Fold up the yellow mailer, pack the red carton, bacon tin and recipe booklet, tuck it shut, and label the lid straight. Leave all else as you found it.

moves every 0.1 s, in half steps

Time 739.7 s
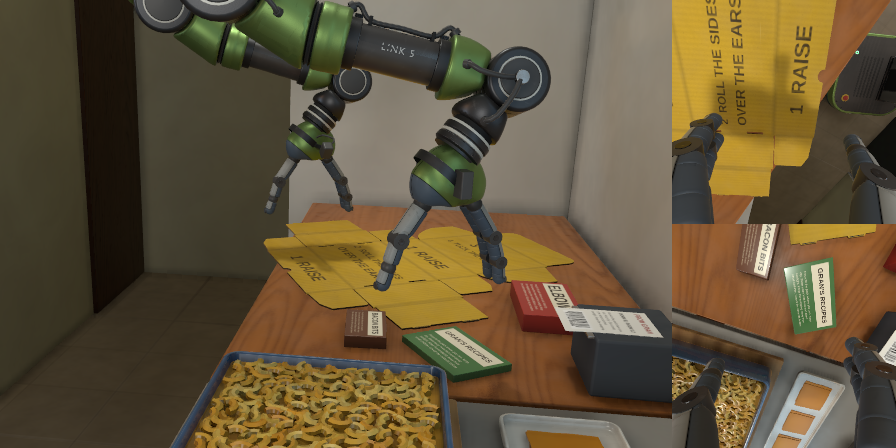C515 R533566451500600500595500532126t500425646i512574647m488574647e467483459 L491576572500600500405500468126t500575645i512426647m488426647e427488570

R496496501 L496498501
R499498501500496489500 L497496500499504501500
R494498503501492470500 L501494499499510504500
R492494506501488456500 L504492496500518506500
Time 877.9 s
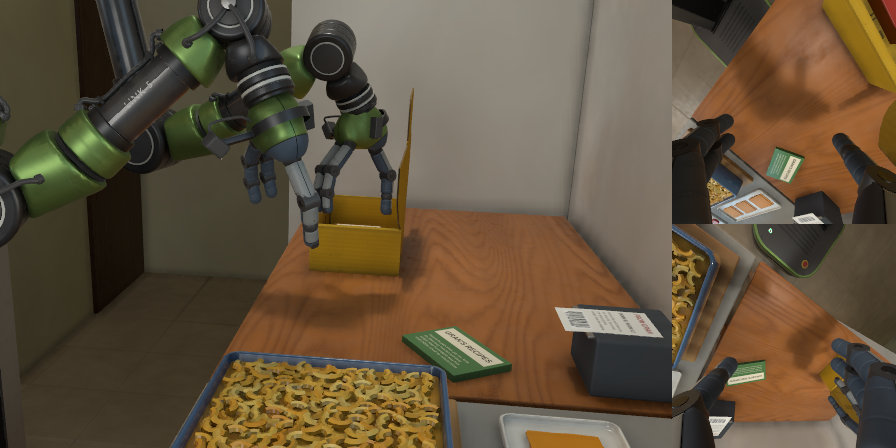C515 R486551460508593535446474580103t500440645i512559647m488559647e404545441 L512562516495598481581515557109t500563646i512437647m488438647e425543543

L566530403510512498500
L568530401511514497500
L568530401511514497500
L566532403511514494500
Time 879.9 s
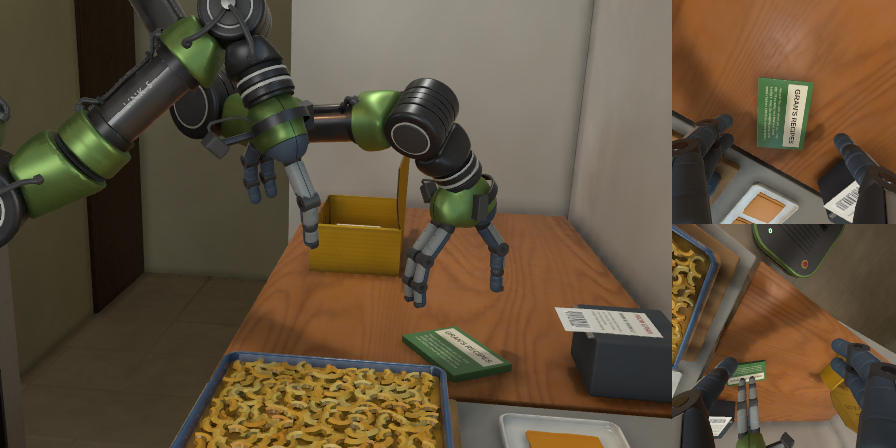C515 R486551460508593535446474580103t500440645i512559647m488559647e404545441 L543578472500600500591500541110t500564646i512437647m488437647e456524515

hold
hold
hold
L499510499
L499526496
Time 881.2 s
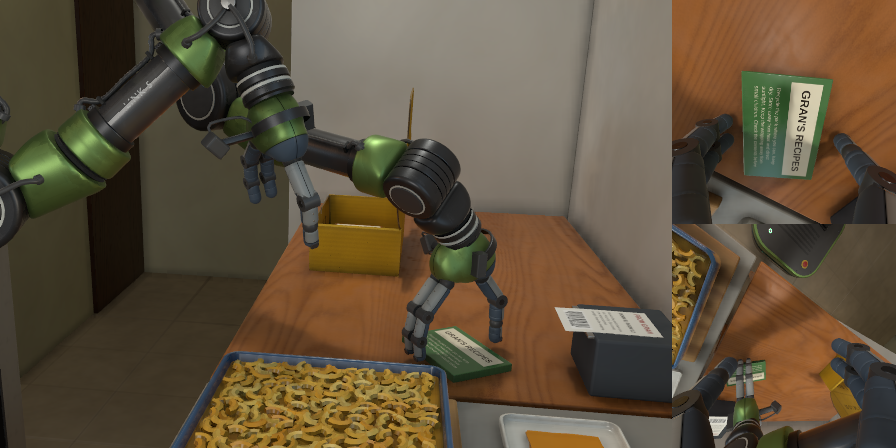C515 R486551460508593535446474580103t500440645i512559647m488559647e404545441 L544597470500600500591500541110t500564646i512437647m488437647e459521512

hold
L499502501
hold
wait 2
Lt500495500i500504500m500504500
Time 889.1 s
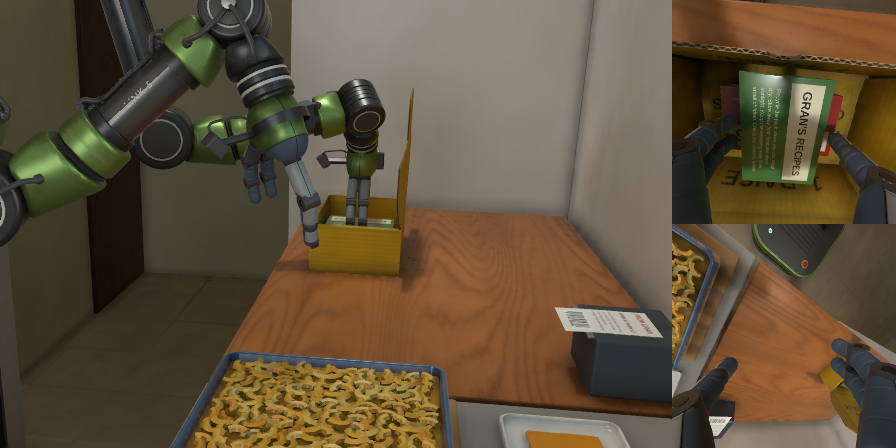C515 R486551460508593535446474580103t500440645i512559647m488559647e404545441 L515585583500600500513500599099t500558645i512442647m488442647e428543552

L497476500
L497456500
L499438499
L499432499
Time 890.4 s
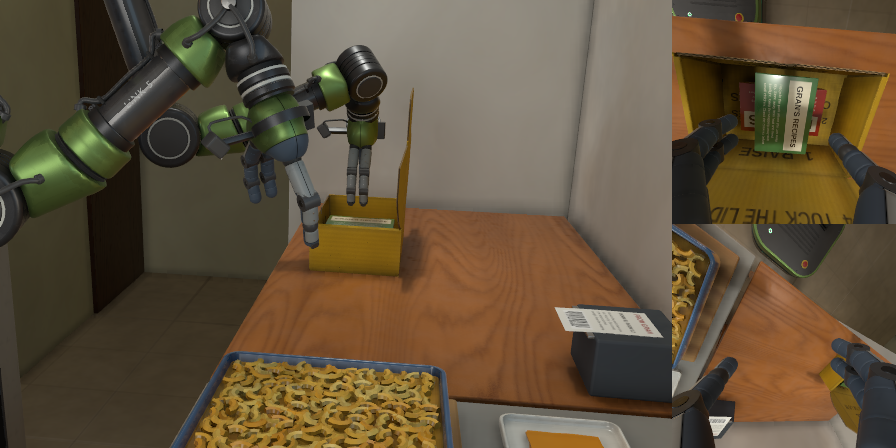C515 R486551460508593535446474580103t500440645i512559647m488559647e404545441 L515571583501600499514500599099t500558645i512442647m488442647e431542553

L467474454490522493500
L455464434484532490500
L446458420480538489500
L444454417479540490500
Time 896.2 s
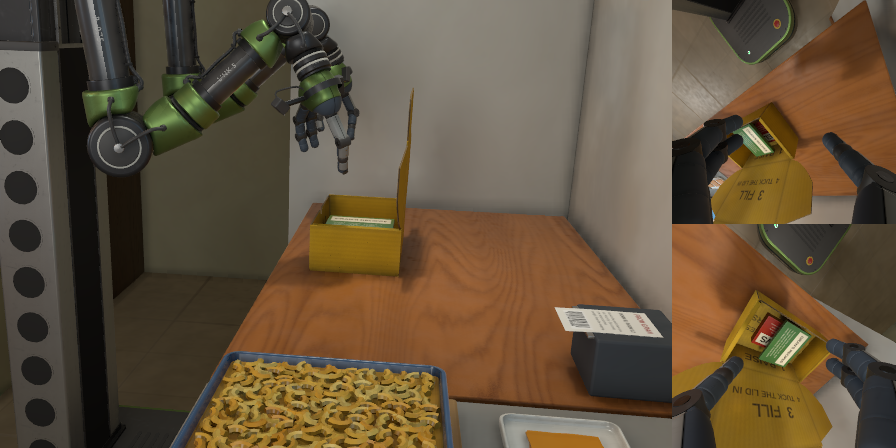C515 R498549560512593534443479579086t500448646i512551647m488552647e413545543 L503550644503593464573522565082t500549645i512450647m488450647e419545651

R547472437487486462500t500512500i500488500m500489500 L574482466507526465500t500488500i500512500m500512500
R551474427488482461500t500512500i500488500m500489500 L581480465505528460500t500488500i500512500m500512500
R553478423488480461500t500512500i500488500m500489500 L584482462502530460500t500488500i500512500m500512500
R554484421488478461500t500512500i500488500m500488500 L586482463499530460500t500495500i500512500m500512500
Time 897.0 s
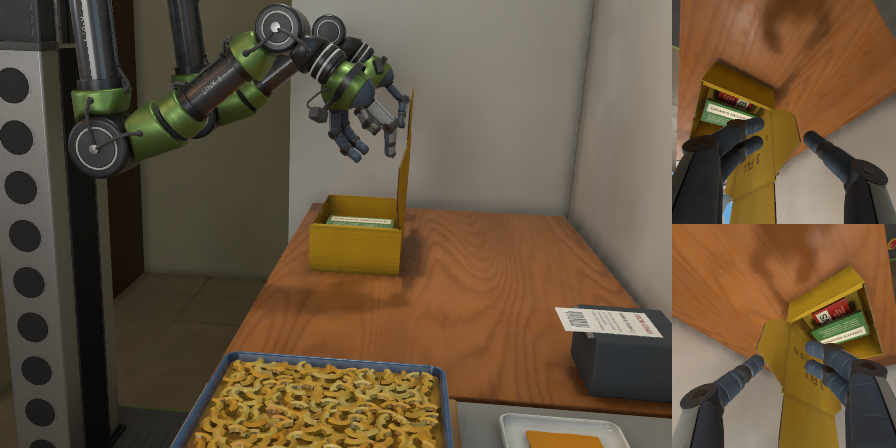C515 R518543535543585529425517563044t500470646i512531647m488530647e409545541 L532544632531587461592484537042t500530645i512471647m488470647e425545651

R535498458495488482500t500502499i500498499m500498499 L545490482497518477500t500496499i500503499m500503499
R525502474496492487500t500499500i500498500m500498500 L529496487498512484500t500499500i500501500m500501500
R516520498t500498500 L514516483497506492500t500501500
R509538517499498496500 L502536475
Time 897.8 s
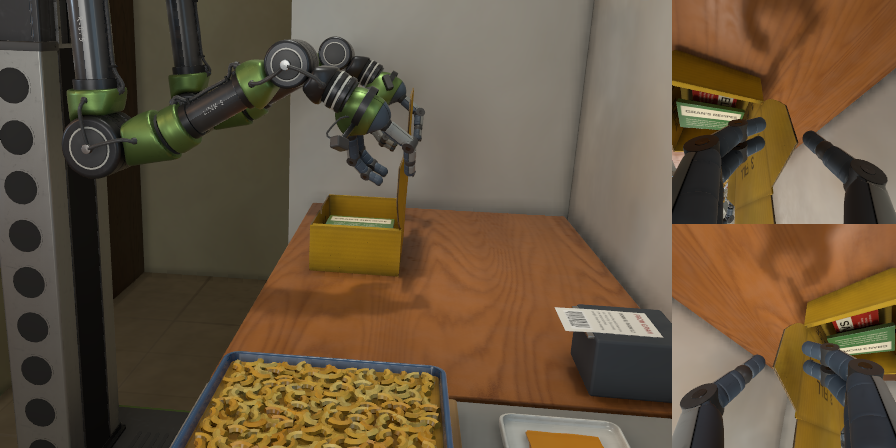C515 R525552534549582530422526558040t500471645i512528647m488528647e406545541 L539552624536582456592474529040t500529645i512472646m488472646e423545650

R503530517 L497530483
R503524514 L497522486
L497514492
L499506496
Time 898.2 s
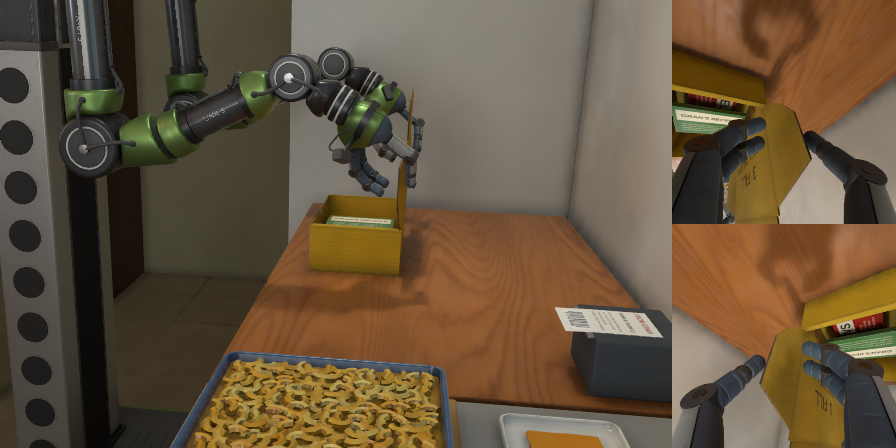C515 R526557537549582530422525558040t500471645i512528647m488528647e405545541 L539556621536582456592474529040t500529645i512472646m488472646e421545650

R499500501
hold
hold
R497498500t500503501i500496500m500495500 Lt500496500i500504500m500504500
Rt500504501i500495500
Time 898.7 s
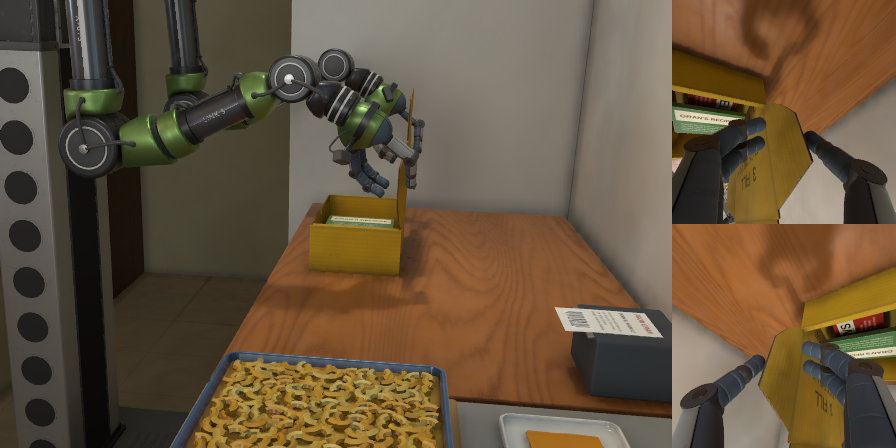C515 R526557537549582530422525558039t500471645i512527647m488527647e405545541 L539557621536582456592474529039t500528645i512473646m488473646e421545650

Rt500505500i500495500m500495500 Lt500496500i500504500m500504500
Rt500506500i500495500m500495500 Lt500496500i500504500m500504500
Rt500506500i500495500m500495500 Lt500496500i500504500m500504500
Rt500505500i500495500m500495500 Lt500496500i500504500m500504500
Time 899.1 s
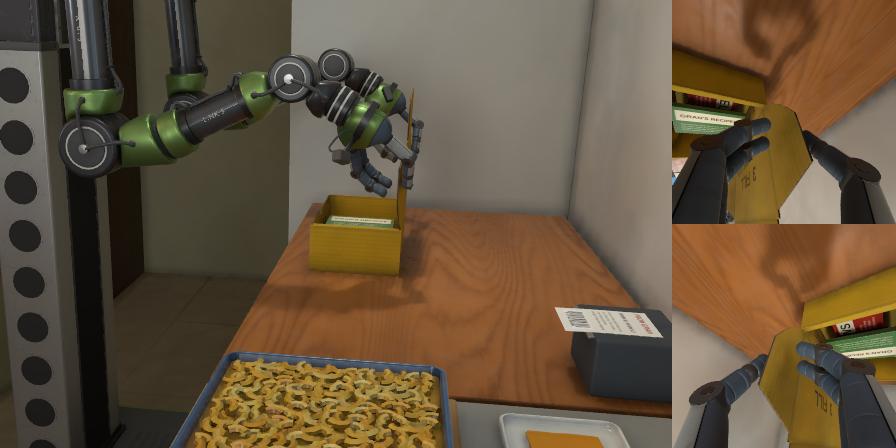C515 R526557537549582530422525558026t500478646i512521647m488521647e404545541 L539557621536582456592474529028t500523645i512478646m488478646e421545650

Rt500506500i500495500m500495500 Lt500496500i500504500m500504500
Rt500506500i500495500m500495500 Lt500496500i500504500m500504500
Rt500505500i500495500m500495500 Lt500496500i500504500m500504500
Rt500506500i500495500m500495500 Lt500496500i500504500m500504500
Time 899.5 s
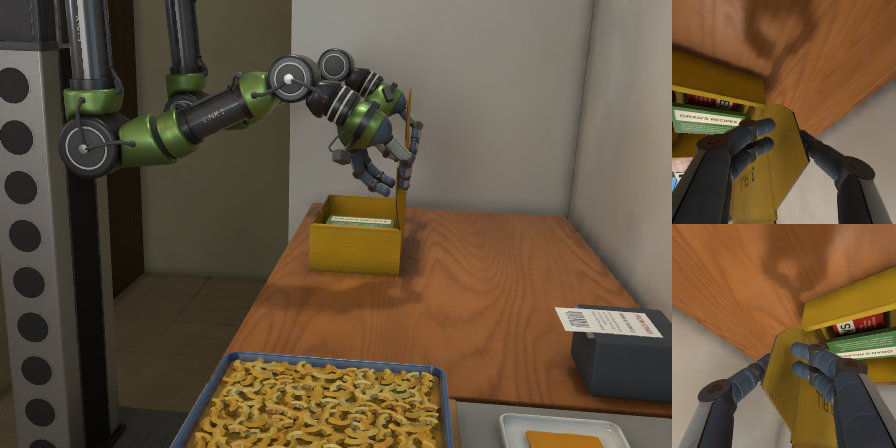C515 R526557537549582530422525558015t500484646i512516647m488516647e404545541 L539557621536582456592474529020t500519645i512482646m488482646e421545650

Rt500500499i500495500m500495500 Lt500496500i500504500m500504500
Rt500499500i500495500m500494500 Lt500495500i500504500m500504500
Rt500498500i500495500m500494500 Lt500495500i500504500m500504500
Ri500495500m500494500 Lt500500501i500504500m500504500
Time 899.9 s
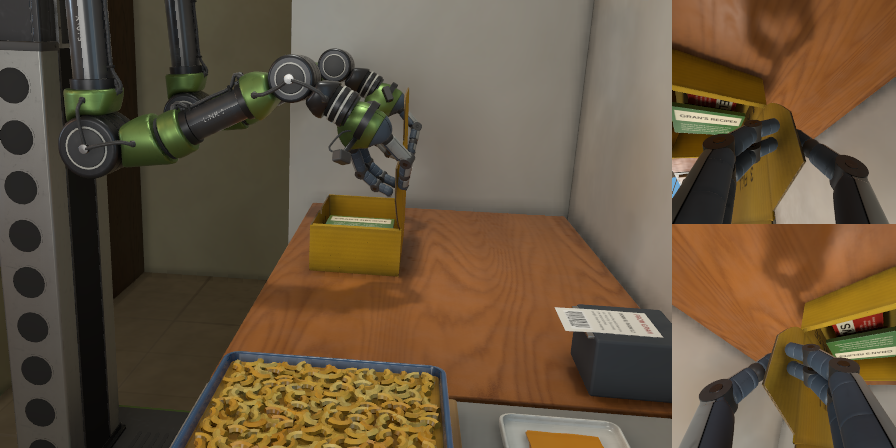C515 R526557537549582530422525558007t500485646i512509647m488509647e404545541 L539557621536582456592474529010t500514646i512487646m488487646e421545650

Rt500501500i500497500m500498500 Lt500501500i500504500m500504500
Rt500507497i500497498m500496497 Li500504500m500504500
Rt500512495i500494497m500492496 Li500505500m500505500
Rt500514494i500492496m500489495 Li500505500m500505500
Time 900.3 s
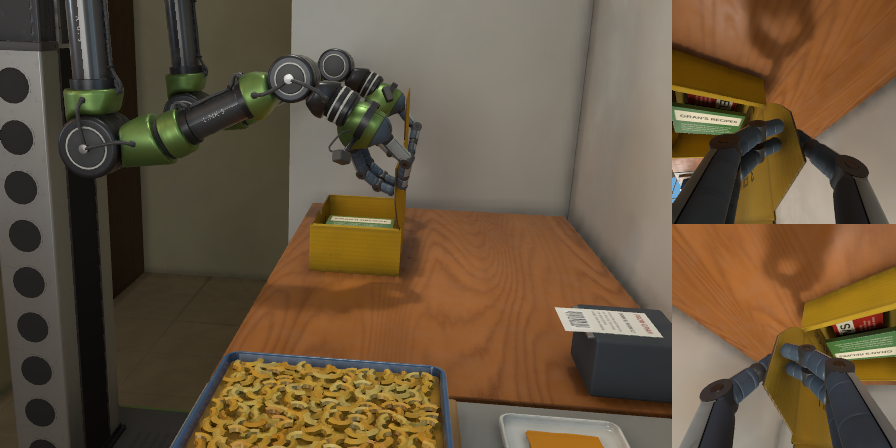C515 R526557537549582530422525558002t500488645i512505645m488508647e404545541 L539557621536582456592474529006t500515646i512492646m488491647e421545650

Rm500488494 Lt500499500i500500499m500501500
Rm500487494 Lt500493497i500502498m500503498
Ri500493497 Lt500488495i500505497m500507496
Lt500485493i500508496m500510495
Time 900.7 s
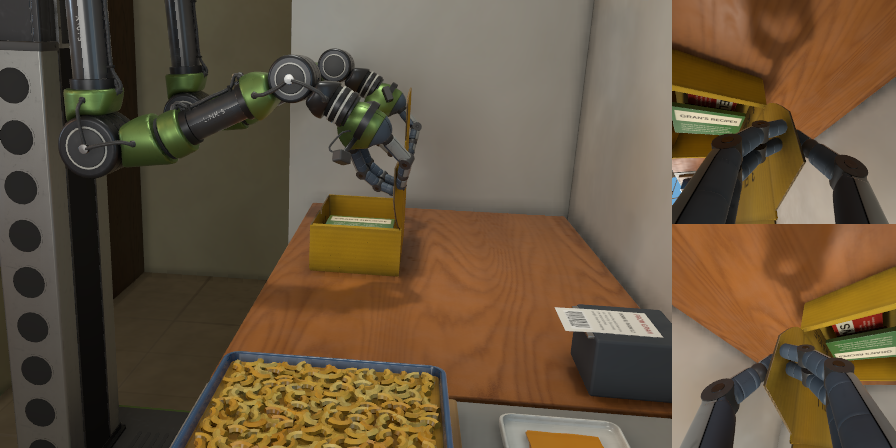C515 R526557537549582530422525558000t500489644i512504645m488508647e405545541 L539557621536582456592474529002t500512645i512495645m488492646e421545650

L497498500t500488495i500507497m500511495
R497496500503506506500 L494498500500492506500
R494496503506512511500 L490496502499482513500t500490496
R492496503510518515500 L487496499496474518500
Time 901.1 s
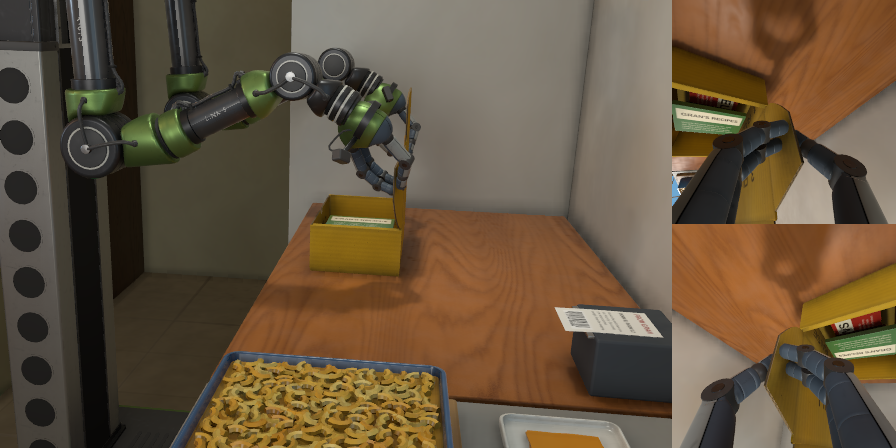C515 R526557537547583530423522560000t500489644i512504645m488508647e406545541 L538557621535583457592477532000t500511644i512496644m488492646e422545650

R489496506512522517500 L483496497493468518500m500511495
R486496509513526515500 L480496495490466519500
R483496512514528514500 L476496493489464517500
R479496516517532511500 L474496492488464516500
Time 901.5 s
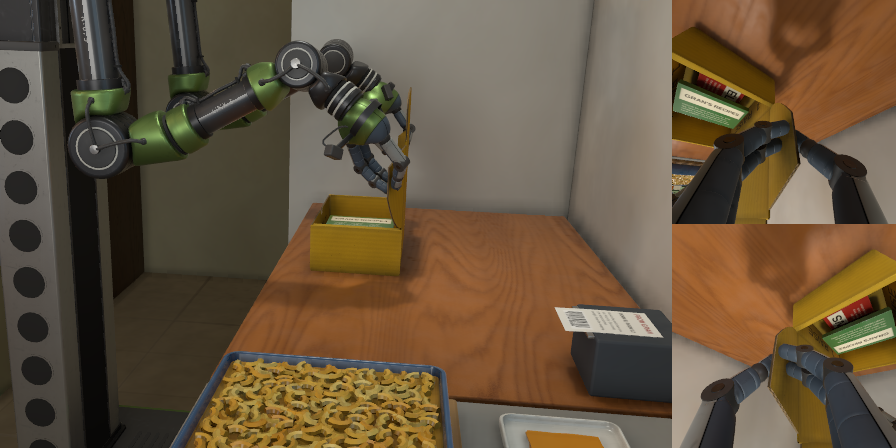C515 R524557538543585529431511572000t500489644i512503645m488508647e408545541 L535557620534585460586489550000t500511644i512497644m488492646e423545650

R478496520520536508500 L471496486486462514500
R476498524521540507500 L471498483483460512500
R478498529521542504500 L471498478480458509500
R478498531521546498500 L471498475477454506500
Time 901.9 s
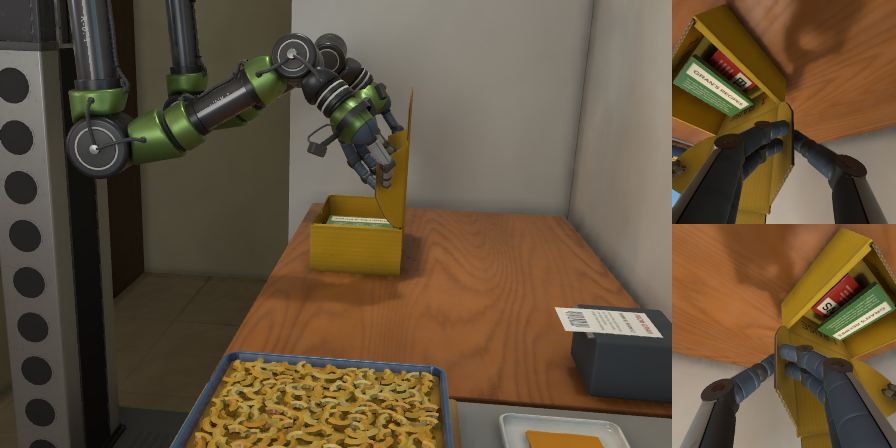C515 R521557542546584529449498586000t500489644i512503645m488506646e407545541 L531557618538584460572501570000t500511644i512497644m488494646e421545650

R479498536523552494500 L470498471476450502500
R481500543522556488500 L470500465476444496500
R484500546521560484500t500510496i500494497m500491496 L471502461476440490500
R487502545518558481500 L474502461477442486500
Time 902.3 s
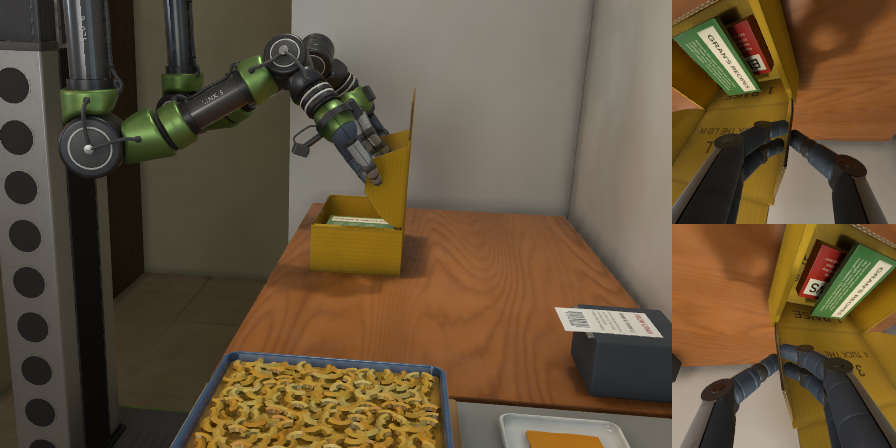C515 R518557548559578522479488597000t500489644i512503645m488505646e403545541 L527556613551578463546511588000t500511644i512497644m488495645e418545651

R488504541514554480500 L477504464481446485500
R491504536511544480500 L481504468486456483500m500507497
R491506527505536480500 L484506473488464483500
R489508520503524480500 L484508482491476483500
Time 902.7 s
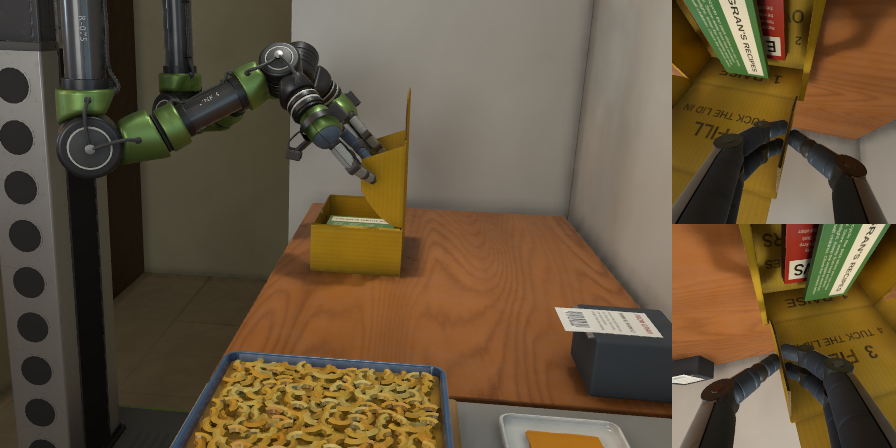C515 R517557554572569508506483598000t500489644i512504645m488505646e401545540 L524557608568569474520517596000t500511644i512496644m488495645e416545652

R485510513500516480500 L481510490494484483500
R480514509498508473500i500492496m500492496 L479514499495492479500
R475520506495502465500 L476518502495498476500
R470526505492498453500 L473524505495502473500
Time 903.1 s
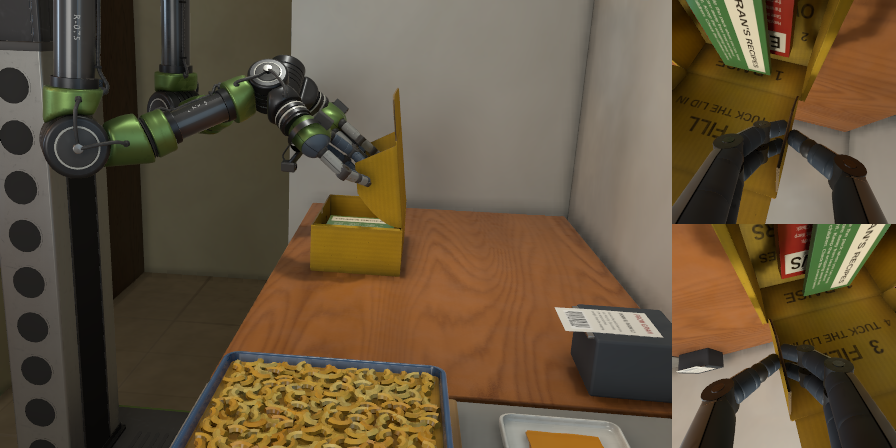C515 R514559555582557501511482598000t500489644i512503645m488505646e394544536 L521559607577559477515518597000t500511644i512496644m488495645e411545656

R469530503489496445500 L470528505497506472500
R470534502486494442500 L470530508497508472500i500507497
R473534502486492442500 L475532509497510472500
R475534500486490448500 L478532509497510475500
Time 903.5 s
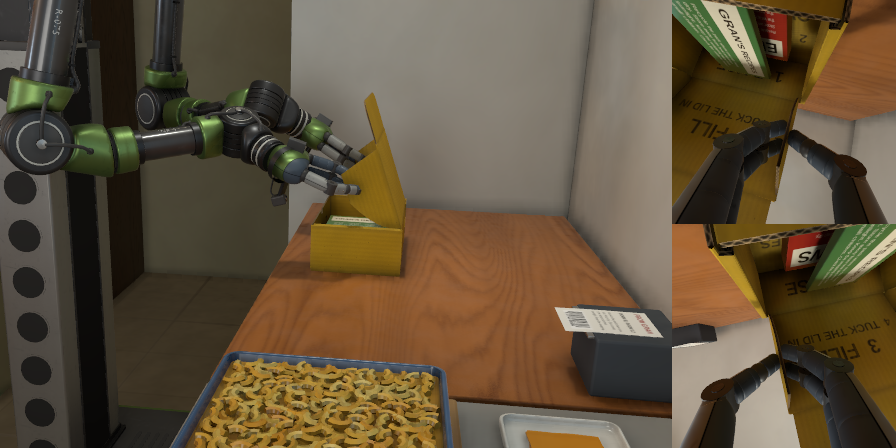C515 R509564555596528500504487599000t500489644i512503645m488505646e383542528 L516564608585545473522517596000t500511644i512496645m488495645e402543664

R479534499486488451500 L480530509498512476500
R482532496487488454500 L483528509502512477500
R484530496487486459500 L486526509504514479500
R489520497491490472500 L490520507503510486500
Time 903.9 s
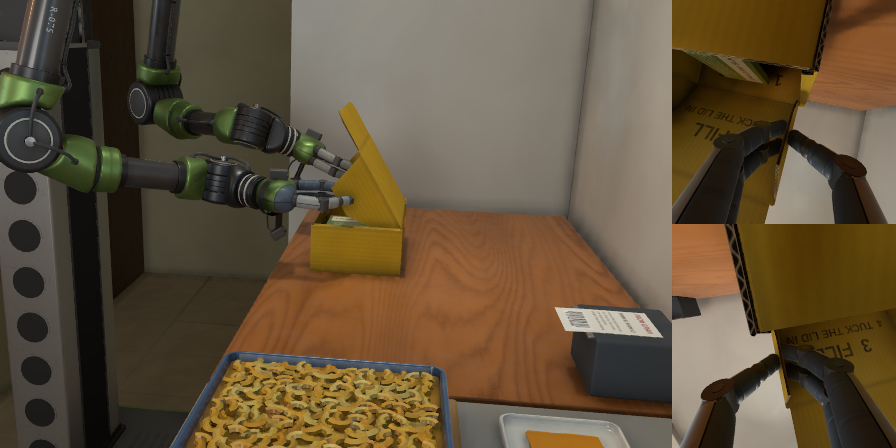C515 R506569555600500506494496600000t500489644i512504645m488504646e380541526 L514568609588533467530513594000t500511644i512496645m488495645e397541670

R494510500 Li500508496
hold
Rm500493497
hold
Lt500493498i500507497m500505498
Lt500498499i500502499m500502499
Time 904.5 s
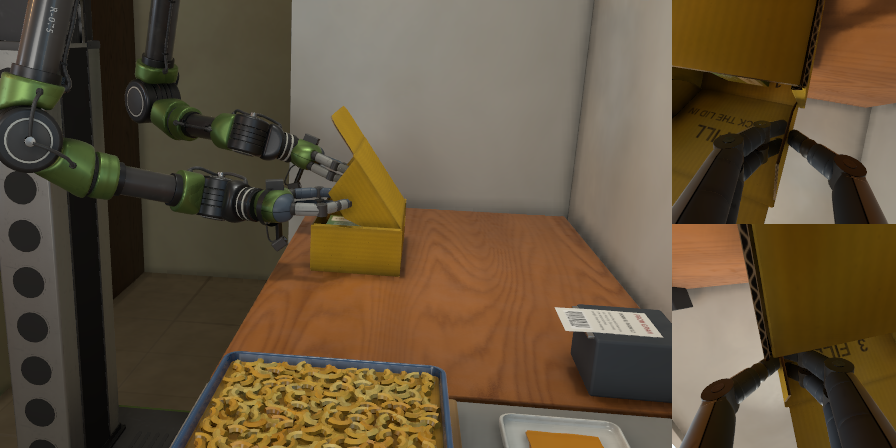C515 R506570555600494508492498600000t500489644i512504645m488504646e380541526 L513570610588531465533511594000t500511644i512496645m488495645e395540671

Lt500501500i500499500m500499500
L499498501501502499500t500502500i500498500m500498500
Lt500503500i500496500m500497500
L497498500t500504500i500495500m500496500
L496498501t500513500i500484501m500485501
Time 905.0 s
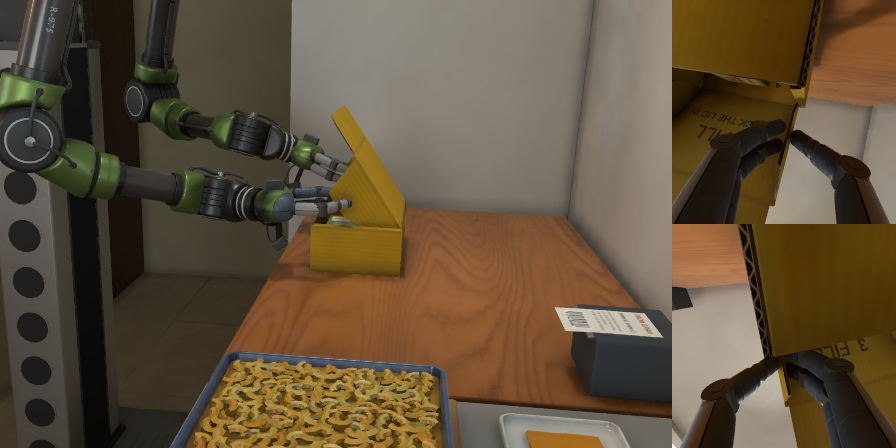C515 R506570555600494508492498600000t500489644i512504645m488504646e380541526 L513570610588531464534511593006t500515645i512492645m488492645e395540671

L486494503503502500500t500521500i500476501m500477501
Ri500491495 L477490506503504500500t500525501i500473502m500474501
L461486509503506500500t500516500i500479500m500479500
L451478511504506501500t500507500i500488500
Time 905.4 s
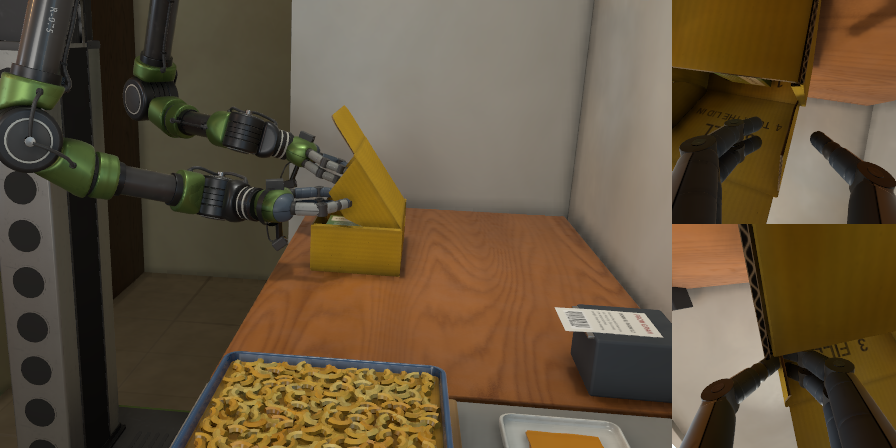C515 R506570555600494508492498600000t500489644i512504644m488504646e380541526 L509568610588531463536509593057t500540645i512465647m488466647e393539674

L445454505512506514500
L445428494523506528500
L450410482530508538500
L454404475536510538500i500499500
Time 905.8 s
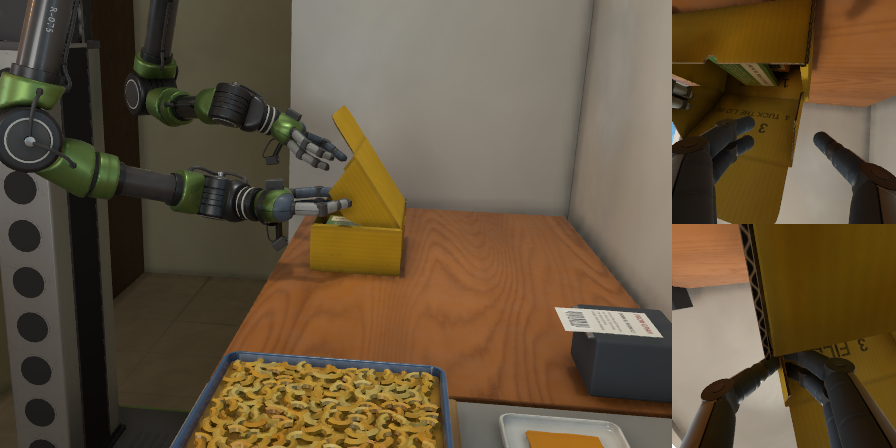C515 R506570555600494508492498600000t500489644i512504644m488504646e380541526 L500558610581546464538504592064t500541645i512460647m488460646e393537680

L460400467543518533500
L464398460547526526500
L474400452551532519500
L482404447553536515500
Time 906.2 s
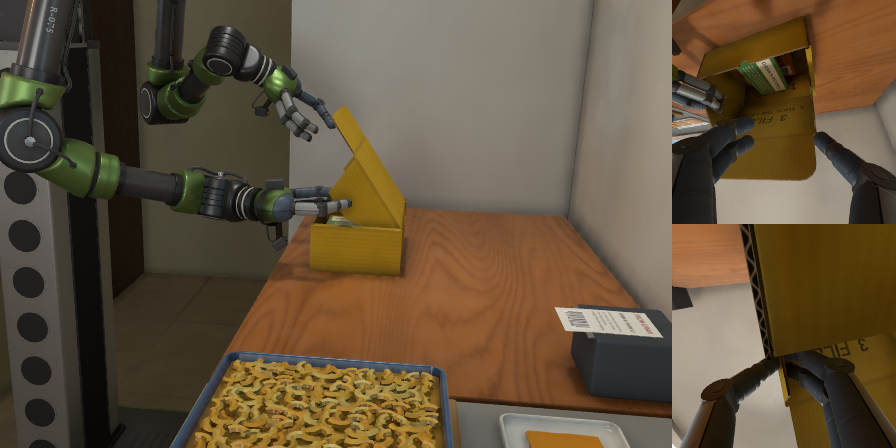C515 R506570555600494508492498600000t500489644i512504644m488504646e380541526 L493542604567568470551487585064t500541645i512460647m488460646e404542671

L495412442550534512500
L506420439545532513500
L517432436541528515500
L527442435540528516500
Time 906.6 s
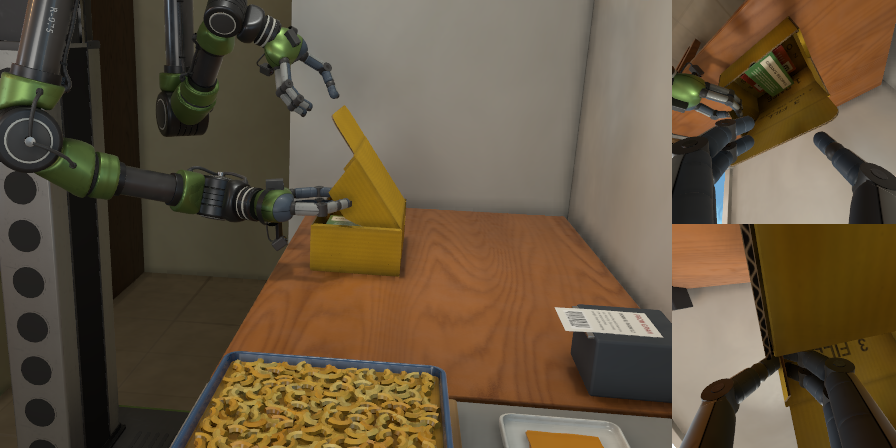C515 R506570555600494508492498600000t500489644i512504644m488504646e380541526 L494528593556580479567471568064t500541645i512460647m488460646e418545649

L536454434536534521500
L543462436531540522500
R499500501 L550472434530548524500
L556480434531552519500
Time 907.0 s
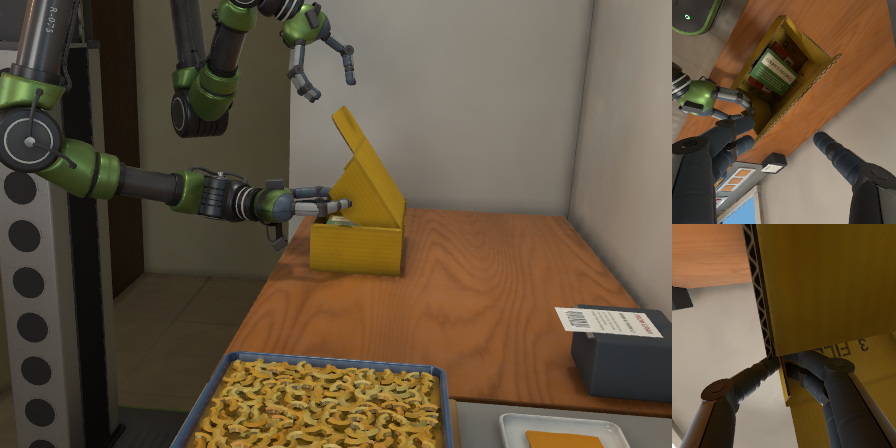C515 R506570555600494508492498600000t500489644i512504644m488504646e380541526 L500521582541590486584469544064t500541645i512460647m488460646e431541629

L558494431533556515500
L560510430533558507500
L558532428531558500500
L554548433530556495500
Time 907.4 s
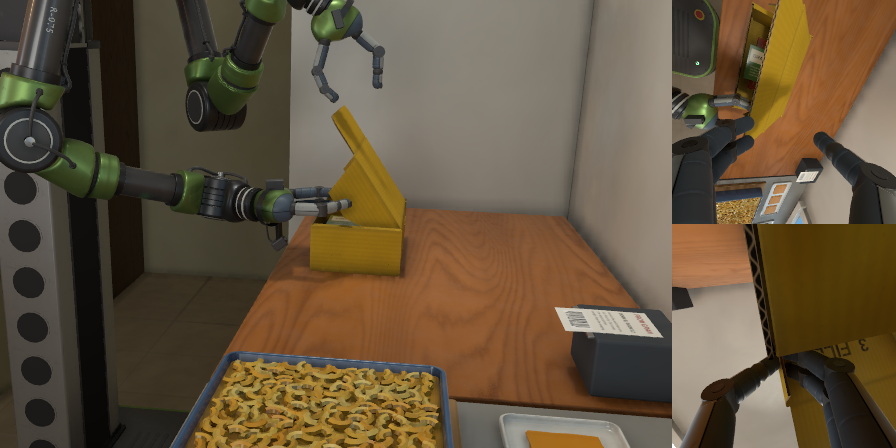C515 R506570554600494508492498600000t500489644i512504644m488504646e380541526 L511522569531595493595470507064t500541645i512460647m488460646e441537620

L525550454520540497500
L494542480508522500500
L472536500501508504500
L465532508500502508500
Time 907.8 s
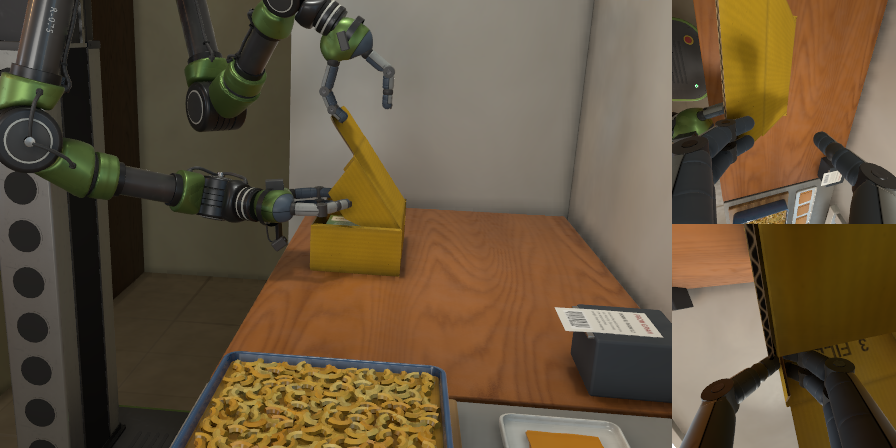C515 R506570554600495508492498600000t500489644i512503644m488504646e380541526 L513530563530595496594470487064t500541645i512460647m488460646e440537621

L466532509500500511500
L469534506502500513500
L472540506502500516500
L475546506503500517500
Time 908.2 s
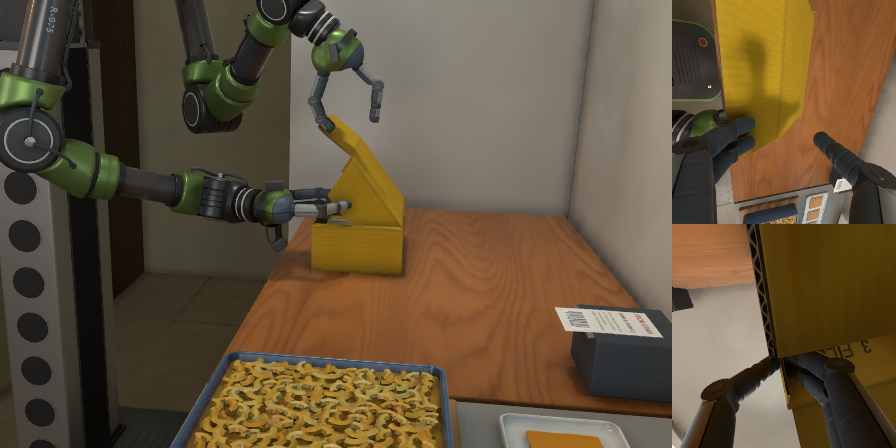C515 R505571555600495508492498600000t500489644i512503644m488504646e380541526 L508535564523597497596477486063t500541645i512461646m488461646e438539623

L480552506503498517500m500497501
L485556504502498516500i500497501
L493558504502500513500m500496501
L497556503502500510500i500496501
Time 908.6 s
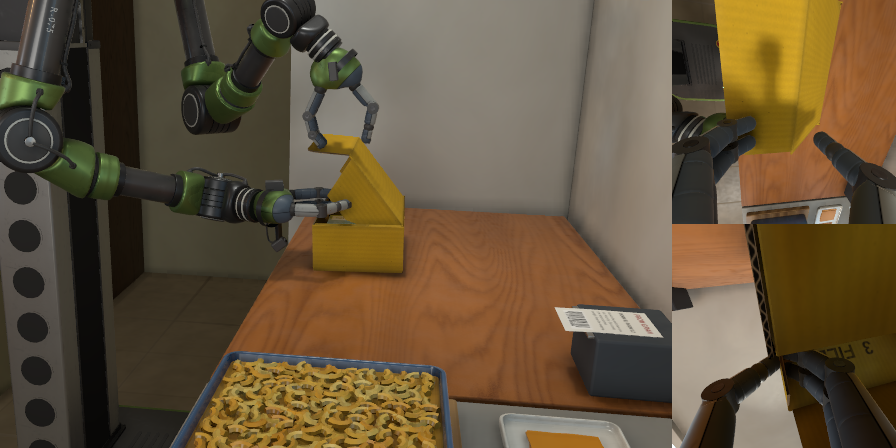C515 R506571555600494508492498600000t500489644i512504644m488505646e380541526 L505544565513599498598487487063t500541645i512462646m488461646e437539625

L503550503m500496500
L506544500i500495500m500496500
L508538500m500499500
L511532500499500496500m500501500
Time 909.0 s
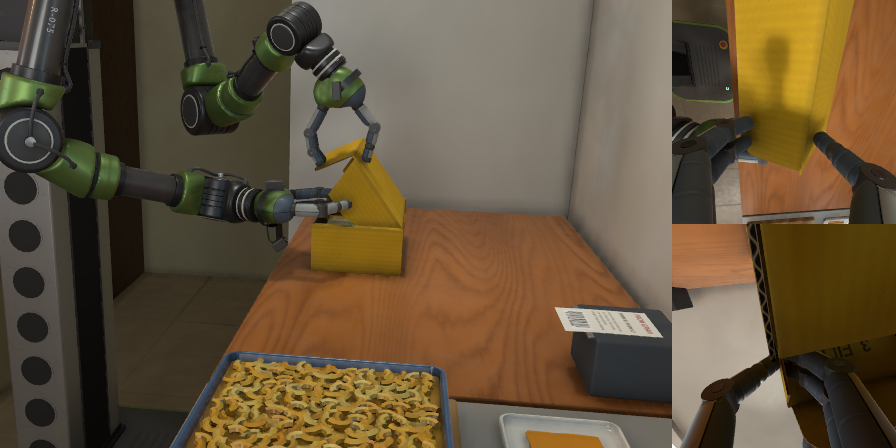C515 R506571555600494508492498600000t500489644i512504644m488505646e380541526 L506552564510600499599490486066t500541645i512458646m488457647e436540627

L513526501498500493500m500502500
L513522501498500493500i500501500
L507516501i500502500m500503500
L503510503499500496500
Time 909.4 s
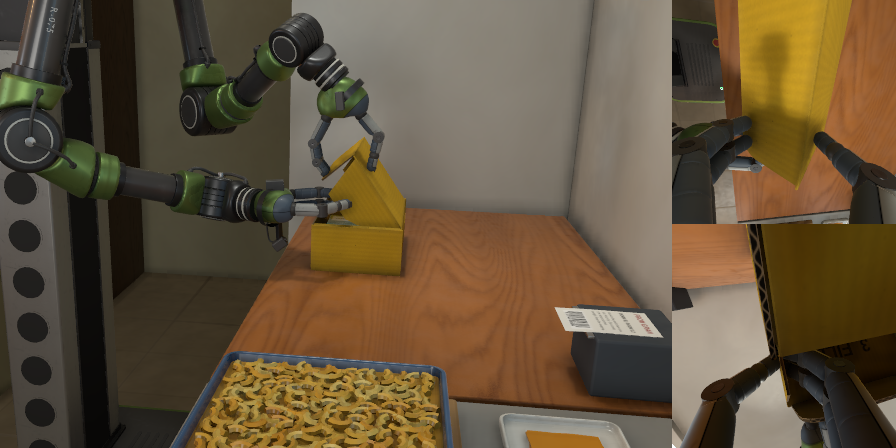C515 R506571555600494508492498600000t500489644i512504644m488505646e380541526 L508555564512599498598487486067t500541645i512458646m488458646e435540628

L500504503i500502500m500503500
Li500502500
hold
Rt500507498i500493497m500495498 Li500502500
Rt500502499i500497499m500498499 Lt500500501i500502501
Rt500499500i500501500m500501500
Rt500498500i500502500m500502500 Lm500503500
